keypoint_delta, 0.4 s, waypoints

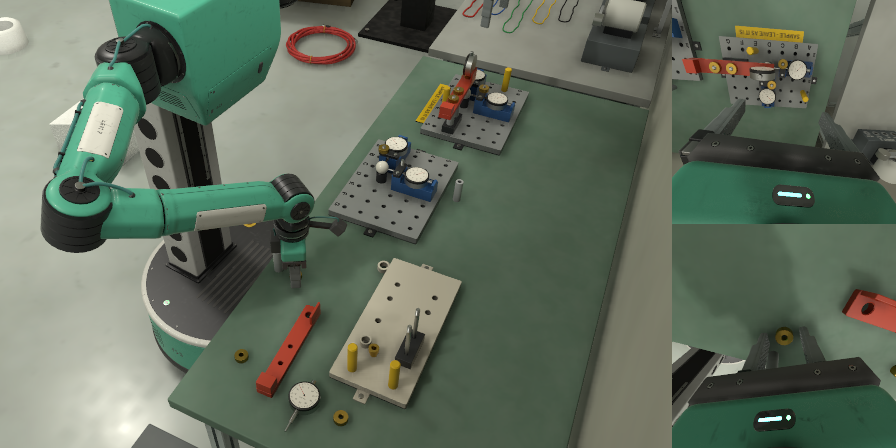R -86 1013 874, 0 100 0, 7 0 -100, 46. L 392 755 1498, 0 100 0, 53 0 85, 110. Base. Camera 1028, 0 71 71, 100 0 0

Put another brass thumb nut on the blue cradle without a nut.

R500501500502500469498500530 L500500500 B500500500
